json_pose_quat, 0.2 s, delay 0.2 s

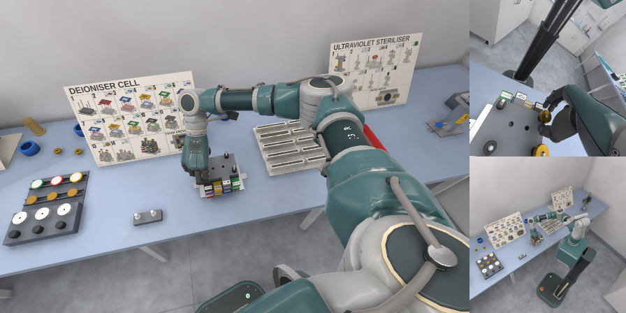R 467 -107 130, 1 0 -100, -88 47 -1, 31, tips 15 24 125, 23 70 126, 6 70 125, -10 41 64, -22 40 58. Base. Head -27 55. Camera 119 -36 714, 51 -26 -82, -45 -89 0
{"arm": {"position": [0.467, -0.107, 0.130], "rotation": [0.004, -0.515, 0.857, -0.002], "gripper": 0.031, "thumb": [0.015, 0.024, 0.125], "index": [0.023, 0.070, 0.126], "middle": [0.006, 0.070, 0.125], "ring": [-0.010, 0.041, 0.064], "little": [-0.022, 0.040, 0.058]}, "base": [0.000, 0.000, 0.000], "head": [-0.468, 0.961]}

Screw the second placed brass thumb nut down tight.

{"arm": {"rotation": [0.003, -0.515, 0.857, -0.001], "gripper": 0.021, "thumb": [0.015, 0.030, 0.125], "index": [0.023, 0.064, 0.126], "middle": [0.006, 0.065, 0.125], "ring": [-0.010, 0.040, 0.065], "little": [-0.021, 0.039, 0.058]}}
